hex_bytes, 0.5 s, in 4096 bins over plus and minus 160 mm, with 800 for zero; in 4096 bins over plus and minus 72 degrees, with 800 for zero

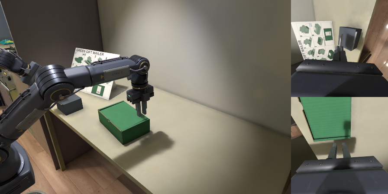R -28 464 739, 2 100 2, 79 -3 61, 18. L -523 399 956, 50 71 49, -51 71 -50, 0. Base. Camera 599, -1 46 89, 100 2 0

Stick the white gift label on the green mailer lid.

801800800800800800D6CC386CB90F808818823FFF800800800
